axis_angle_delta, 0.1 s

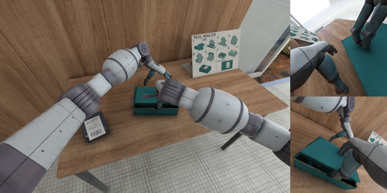R 681 -55 901, 15 1 -99, 99 2 15, 80, tips 22 12 154, 30 111 155, 5 114 153. L 853 -51 855, -9 1 -100, -8 100 1, 119, tips 22 22 147, 30 -138 149, 6 -139 150. Base. Head 2 48. Camera 188 3 1451, 67 3 -74, 4 -100 0

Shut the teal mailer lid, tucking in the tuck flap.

right position: -0.1 0.0 -0.5; rotation: 0.04 1.00 0.03 3.5; gripper: 6.5; thumb: 0.0 -0.2 0.0; index: 0.0 -0.4 0.1; middle: 0.1 -0.6 0.2
left position: 0.2 0.0 -0.1; rotation: 0.05 1.00 0.02 0.1; thumb: 0.0 0.0 0.0; index: 0.0 0.0 0.0; middle: 0.0 0.0 -0.1
base: 0.0 0.0 0.0
